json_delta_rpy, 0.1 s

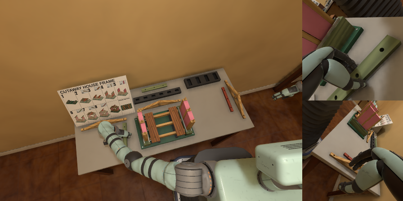R 439 -443 192, 0 0 -100, 1 100 0, 41, tips 13 12 105, 17 66 105, 4 66 105. L 318 535 15, 0 0 -100, 4 100 0, 23, tips 14 -16 106, 18 -52 104, 3 -51 103. Base. Camera 35 364 1175, 42 -2 -91, -8 -100 -2

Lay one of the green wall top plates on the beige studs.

{"left": {"grip": 0.10}}
